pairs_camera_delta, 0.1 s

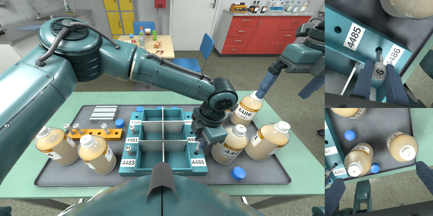R 328 -40 344, 0 71 71, 100 0 0, 110. L 132 117 439, 0 71 70, 26 68 -68, 19. Base. Head 0 45. Camera 530, 0 -71 -71

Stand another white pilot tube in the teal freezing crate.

R: position x=+0 y=+0 z=+0 | L: position x=+0 y=+11 z=+11 grip=-5 | base forward=+0 left=+0 turn_left=+0.0
